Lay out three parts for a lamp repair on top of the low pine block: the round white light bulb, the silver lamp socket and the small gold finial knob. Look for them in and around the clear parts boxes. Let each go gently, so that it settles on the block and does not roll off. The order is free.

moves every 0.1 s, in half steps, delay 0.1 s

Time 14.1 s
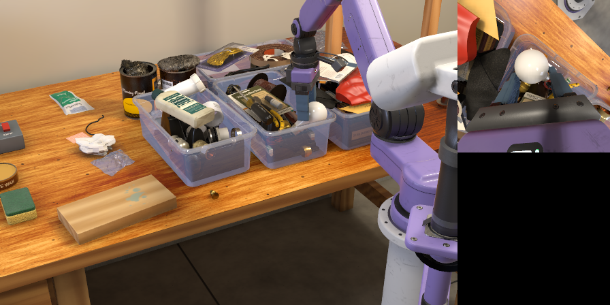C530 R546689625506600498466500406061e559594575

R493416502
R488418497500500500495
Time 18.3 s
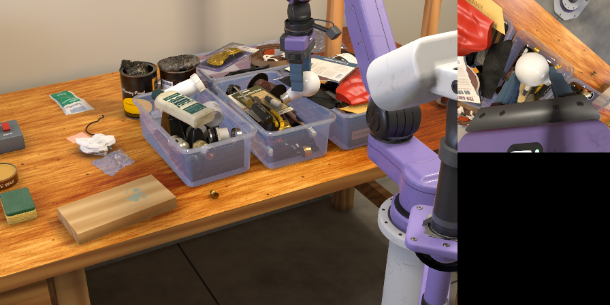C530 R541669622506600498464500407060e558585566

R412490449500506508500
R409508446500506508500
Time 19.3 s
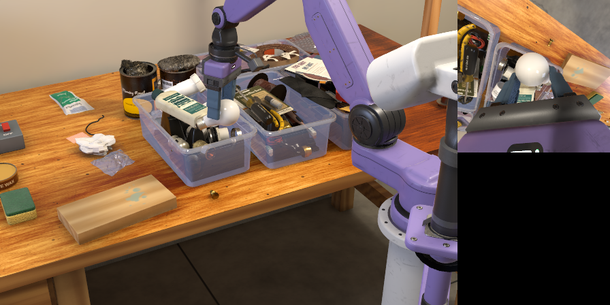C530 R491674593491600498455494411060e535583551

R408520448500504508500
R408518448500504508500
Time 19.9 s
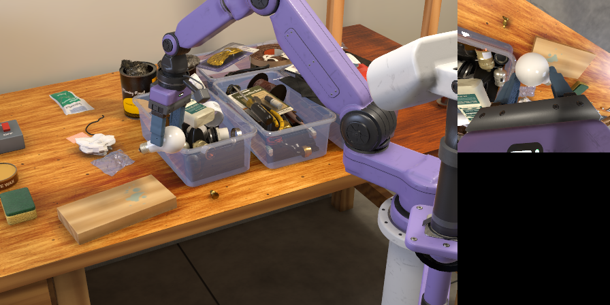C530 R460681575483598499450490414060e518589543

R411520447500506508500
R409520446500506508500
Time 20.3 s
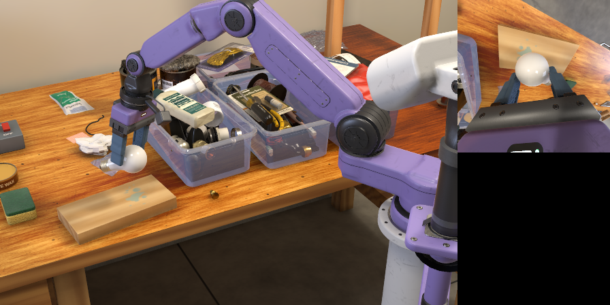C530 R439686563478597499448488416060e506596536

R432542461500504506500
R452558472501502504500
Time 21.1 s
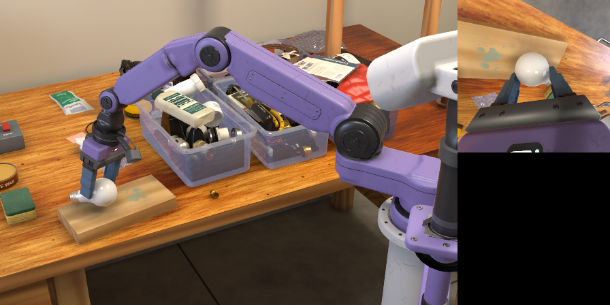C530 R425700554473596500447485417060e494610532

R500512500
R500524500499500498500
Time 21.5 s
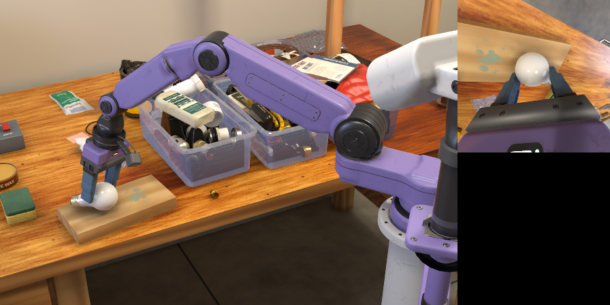C530 R426703555474597499446485417060e493613532

hold
hold
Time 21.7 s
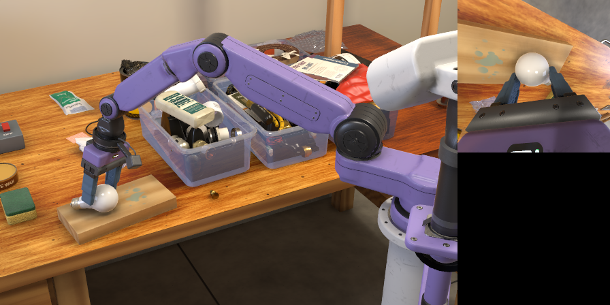C530 R426704555474597499446485417060e493613532

hold
R500500500501500498512
hold
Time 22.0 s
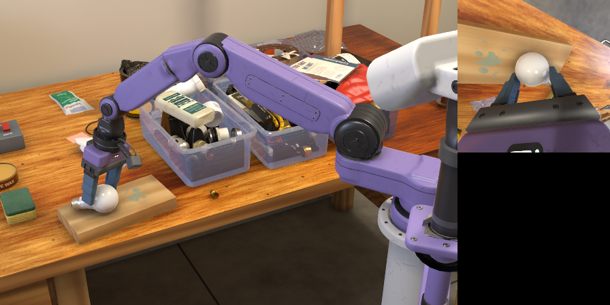C530 R426704555475597499446485417060e493613532

hold
hold
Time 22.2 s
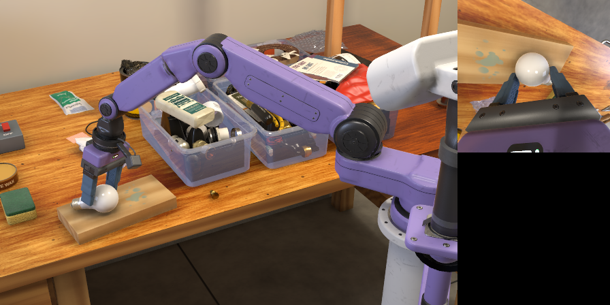C530 R426704555475597500446486417073e493614532

hold
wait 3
R506478500
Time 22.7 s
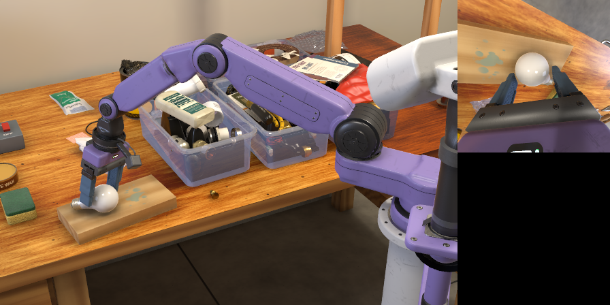C530 R426704555475597500446486417072e493614532

R515454500502502501497
R536442504502506501500
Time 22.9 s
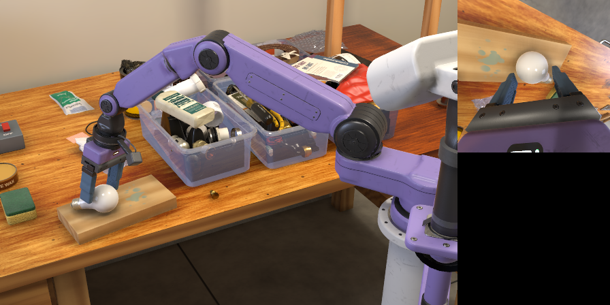C530 R427701555475597500446486417072e494612532

R559442510502510499500
R583462516505518497500
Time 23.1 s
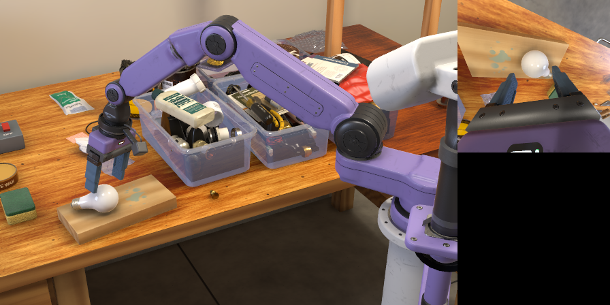C530 R432694555475597502444487419072e497605531

R598486520505524497500
R604498522505526497485
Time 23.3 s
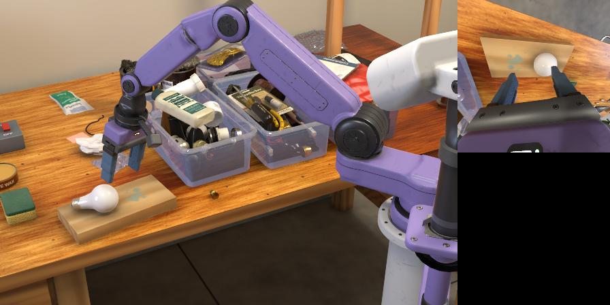C530 R441691557476597506437489423069e503596531

R604500522507528496478
R604500520507528496500
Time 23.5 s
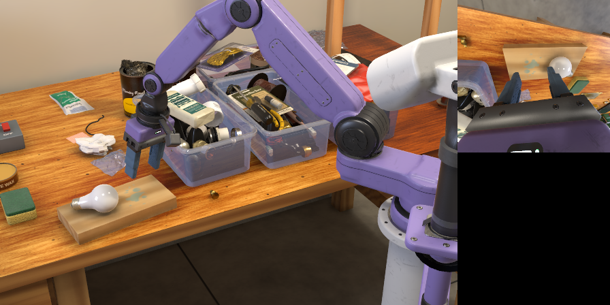C530 R453691560477597510429491430047e508590531

R604500520507526496492
R606502522507526496500
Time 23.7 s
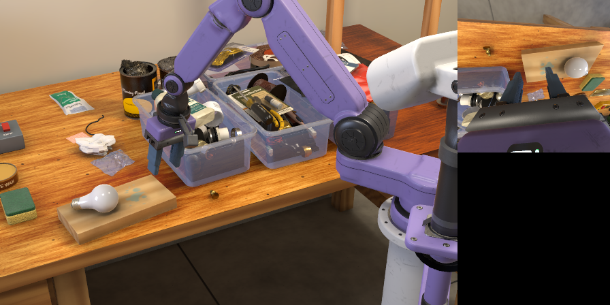C530 R465690562480597516422494437039e513585531

R601506523505526495495e540476507
R584522525505524495500e521494514
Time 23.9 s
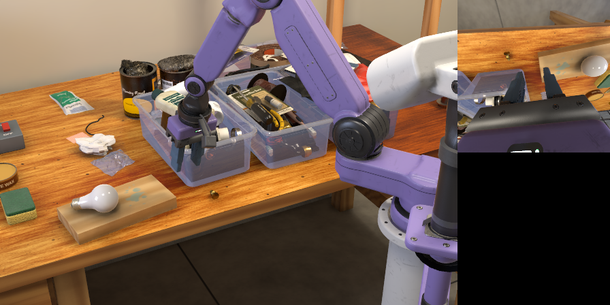C530 R477691565483596520416496445034e518582531

R567540526505522495500
R543556524505514497500
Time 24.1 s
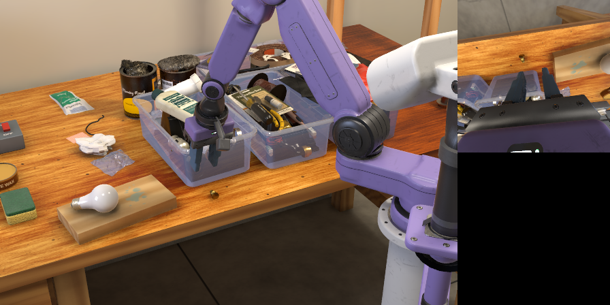C530 R485694568486596524412499453034e521581532

R520568524
R505562518500502500500
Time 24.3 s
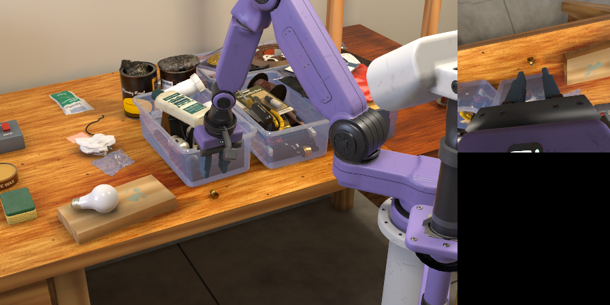C530 R489701570488596525410500457034e519584535

R499544512
R498524508
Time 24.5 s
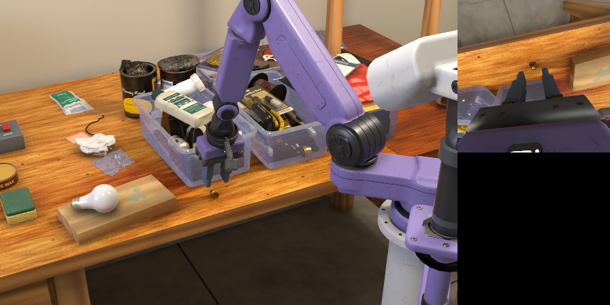C530 R489707572487596525410499457034e516590537

hold
hold
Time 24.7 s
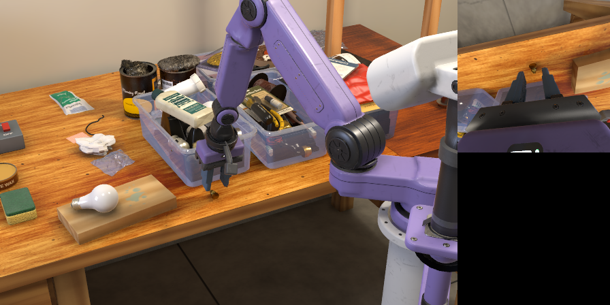C530 R489709572488596525410499457034e515593538

hold
R497514505499498498500
R494530509
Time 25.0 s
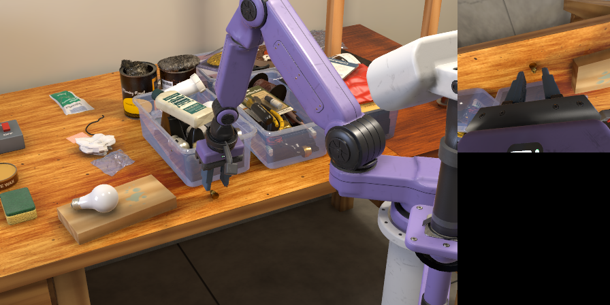C530 R489709573488596525410500457034e515593538

R495532509
R496526507500500500492
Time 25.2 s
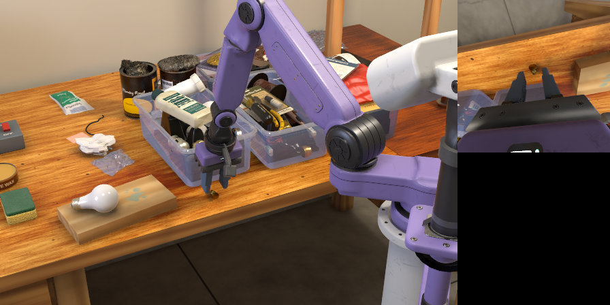C530 R489713574488596525410500457034e513596540

R498520506
R499516504
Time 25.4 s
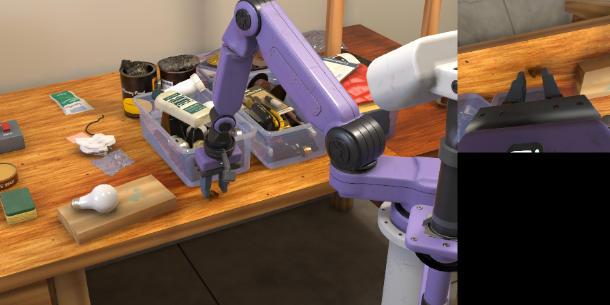C530 R488716574489596524410500456034e512598541

hold
R500502500
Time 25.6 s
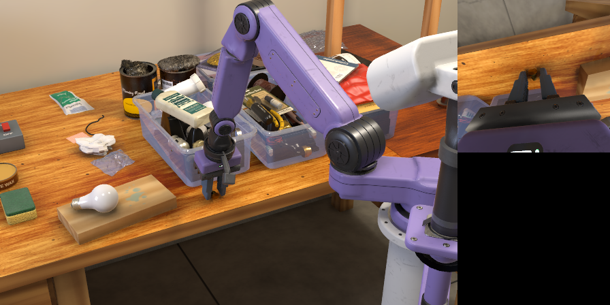C530 R488717575488596525410500457027e512600541

hold
R500500500500500500492
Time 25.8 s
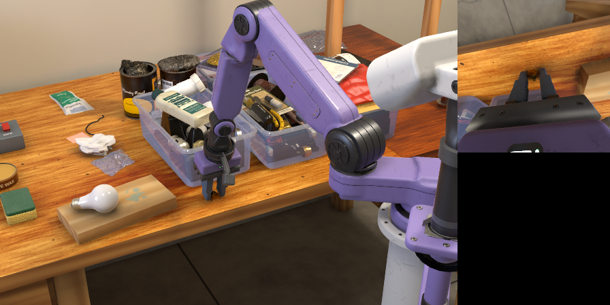C530 R488718575488596525410500457026e512600541

hold
R500500500500500500492
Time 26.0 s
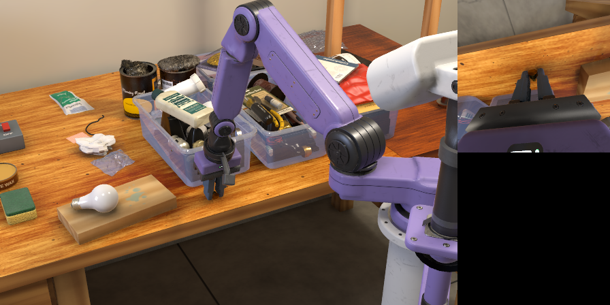C530 R488718575488596525410500457019e512600541

hold
R500500500500500500494
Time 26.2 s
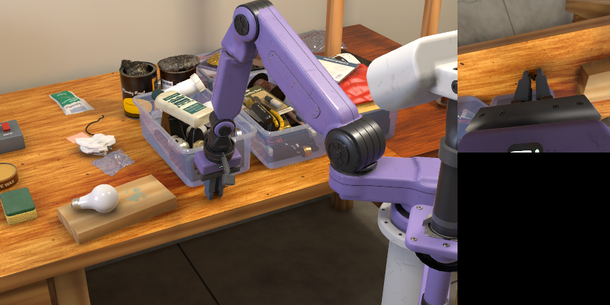C530 R488718575488596525410500457014e512600541

hold
R500500500500500500494
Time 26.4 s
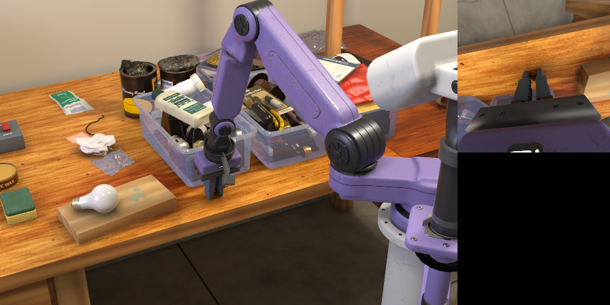C530 R488718575488596525410500457014e512601541

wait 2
R502480494
R503456488
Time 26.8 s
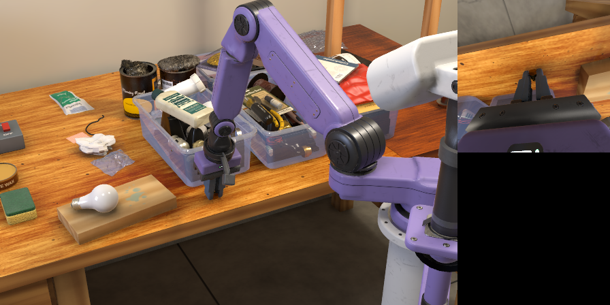C530 R488717575488596524410500457014e512601541

R504436486
R498428485
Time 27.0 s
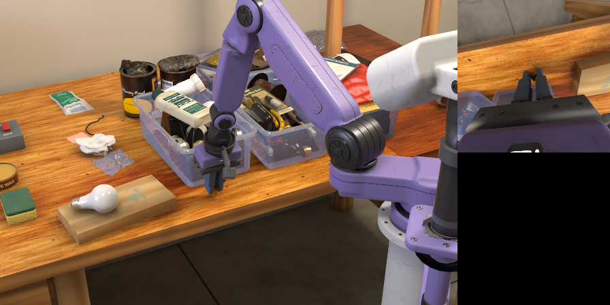C530 R488711573488596525410500457014e513596540

R475438485500498500500
R451452489500496500500
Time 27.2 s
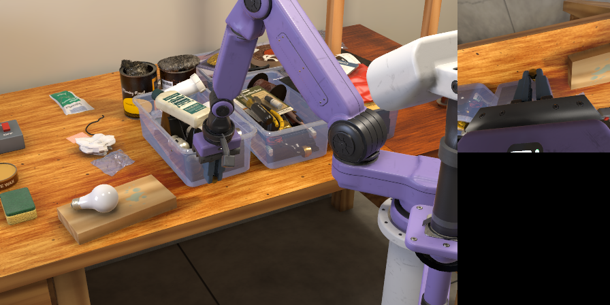C530 R488703572488596525410500457014e516589538

R427466495500496500500
R407480498500496500500
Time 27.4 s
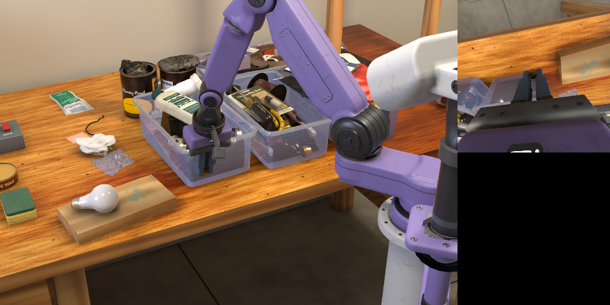C530 R481698571488596525411501455014e516586536

R398488502
R398492503500496500500
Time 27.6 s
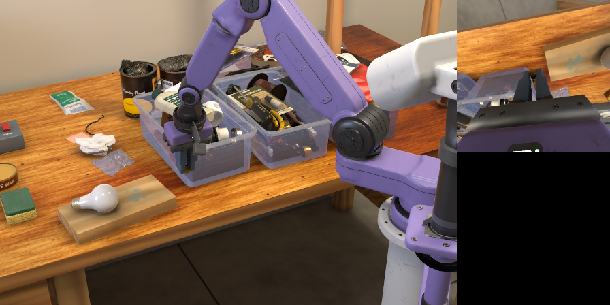C530 R470696571488596524411501454014e513587534

R413512501
R435540501499498502500
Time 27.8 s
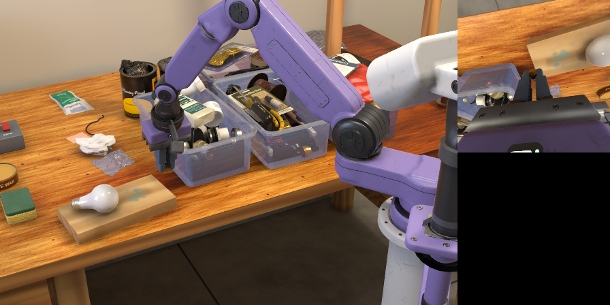C530 R459696571488596524412501453014e508592534

R462548502501498502500
R487540501
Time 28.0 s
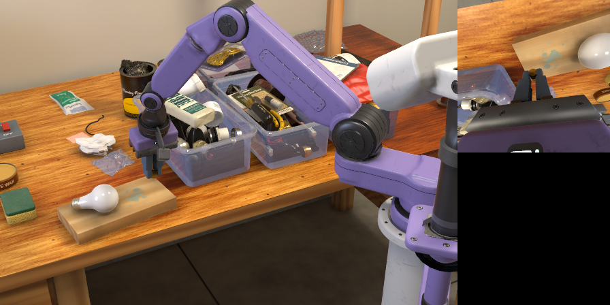C530 R453701571488596524412501452014e503598534

R498524501
R500510500
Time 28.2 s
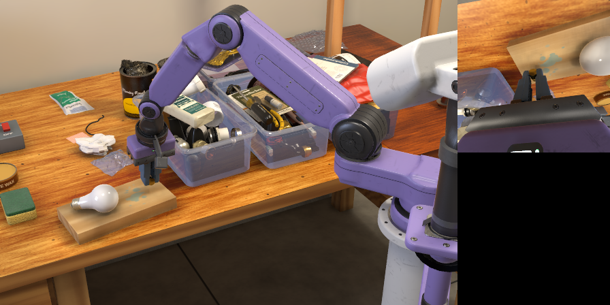C530 R452705571487596524412501452014e501601535

hold
hold
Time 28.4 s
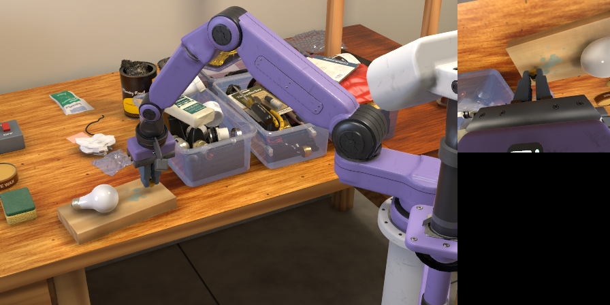C530 R452706571487596524412501452014e500602535

R500512500
R500526500
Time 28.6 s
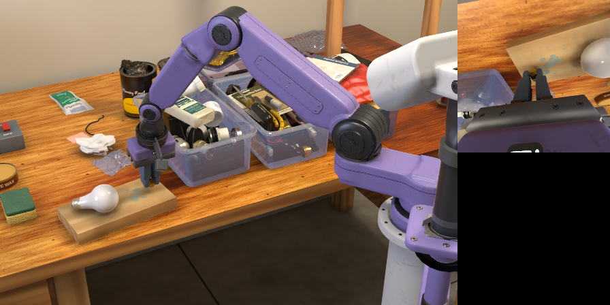C530 R452706571487596524412501452014e500602535

R500522500
R500512500
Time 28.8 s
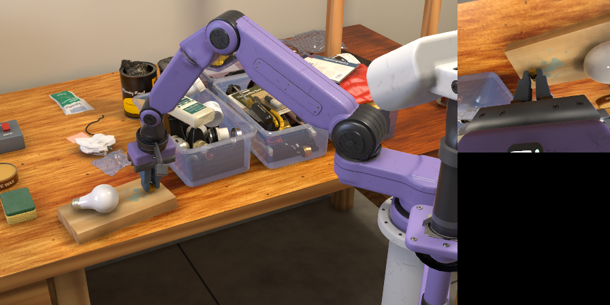C530 R452709571487596524412501452014e499604535

hold
hold
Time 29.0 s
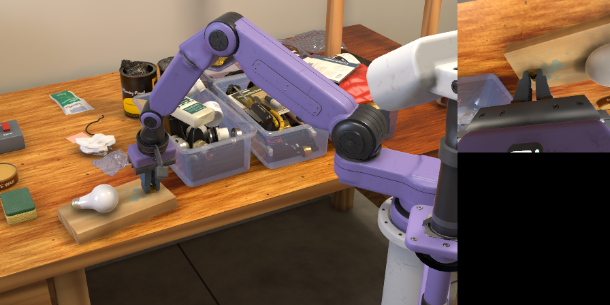C530 R452710571487596524412501452014e499605535

hold
R500500500500500500512
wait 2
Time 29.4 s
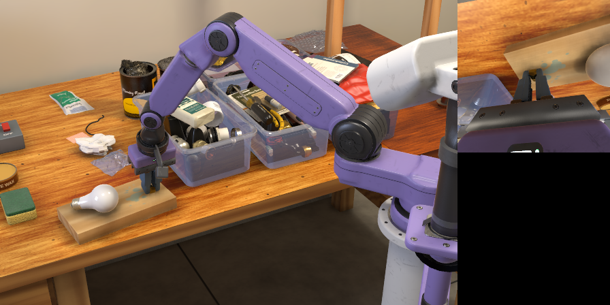C530 R452710571487596524412501452014e499605535

hold
hold
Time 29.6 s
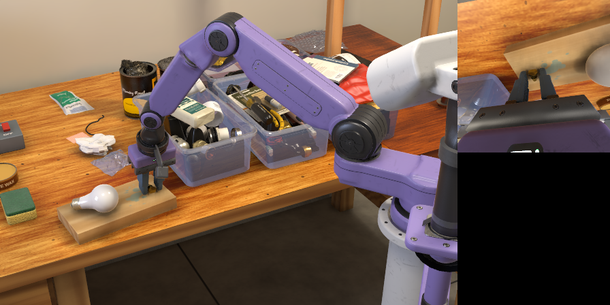C530 R452710571487596524412501452026e499605535

hold
R503480495
R506458491
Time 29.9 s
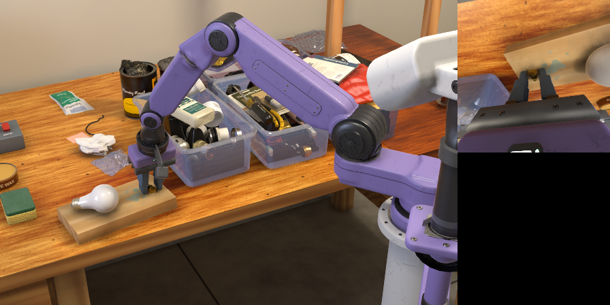C530 R452710571487596524412501452026e499605535

R508442494498496499500
R512438501499490498505
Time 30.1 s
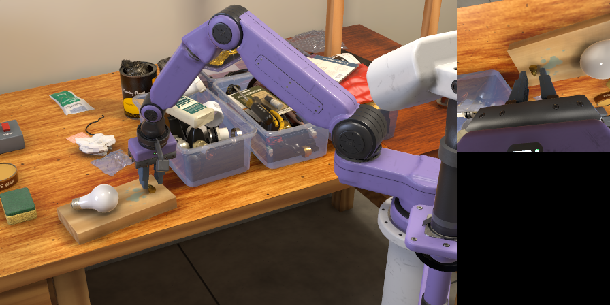C530 R453704570487596524413501451026e500601534

R513448514500472492500
R512460524499454487509
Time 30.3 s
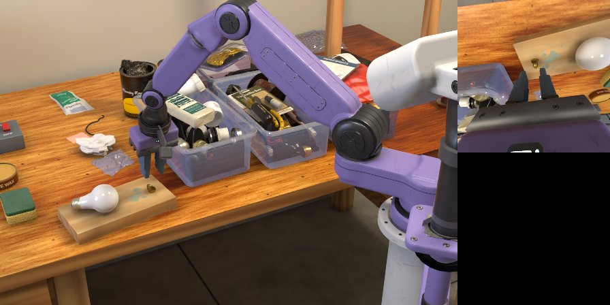C530 R454697570487596523416502446026e504596533

R511468534497446487500
R512472539497444487505
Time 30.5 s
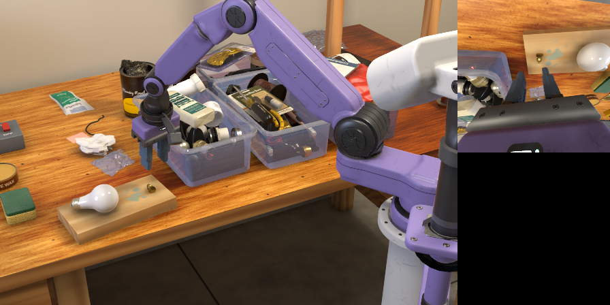C530 R456693574488597520428505431035e507594535

R514472541498444485500
R514470541498442485504
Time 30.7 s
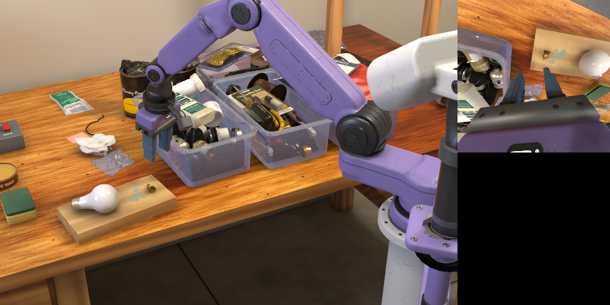C530 R457690578489598516445508417040e509594539

R514472541497442487500
R513472543499444487505
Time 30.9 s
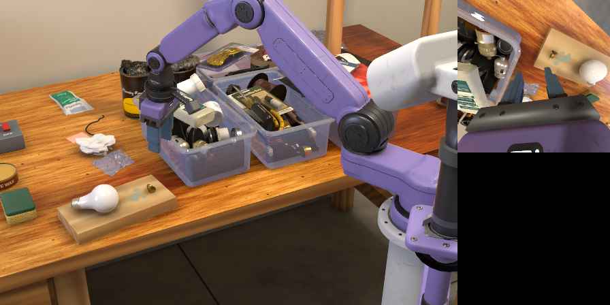C530 R459686583491599513465509407044e511595542

R513472543500444485500
R514472541500444485504
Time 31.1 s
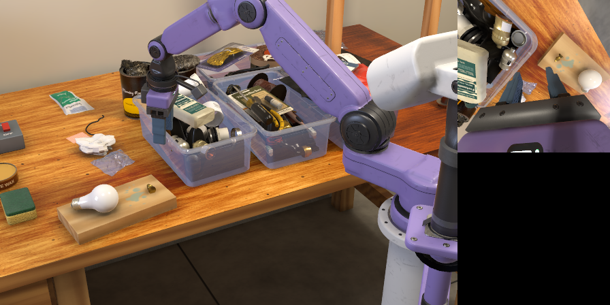C530 R460683588493599511486510401049e512596545

R514474541497444487500
R514476541497444487504
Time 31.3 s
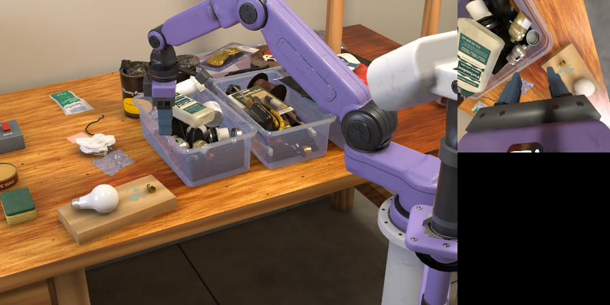C530 R462680592497600509508510401053e513597548

R515486537500444485500
R512498532499448487500
